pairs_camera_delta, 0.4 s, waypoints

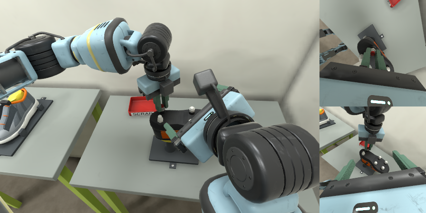R 64 5 392, -24 -25 94, 73 -68 1, 110. L 6 -3 584, 8 69 72, 81 -46 35, 15. Base. Camera 638, -9 -69 -72

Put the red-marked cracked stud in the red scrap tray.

R: position x=+0 y=+0 z=+0 | L: position x=+0 y=-1 z=-1 rotation rx=-2.3 ry=-19.7 rz=-20.6 grip=-7
